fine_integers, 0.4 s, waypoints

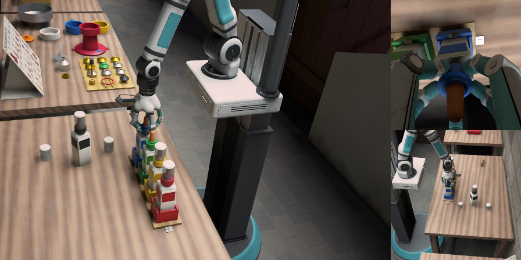R 373 83 180, 0 0 -100, -88 -47 0, 38, tips 0 -27 146, 24 -8 146, 15 21 146, -16 22 146, -27 -9 146. Base. Camera 737 1358 1093, -34 -75 -56, -94 34 11
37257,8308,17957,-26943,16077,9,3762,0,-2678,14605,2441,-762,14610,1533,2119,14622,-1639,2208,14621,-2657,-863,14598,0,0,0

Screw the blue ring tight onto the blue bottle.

37190,8307,17583,-26854,16257,2,3921,0,-2783,14606,2542,-767,14610,1534,2222,14622,-1649,2311,14623,-2767,-863,14598,3,17,0
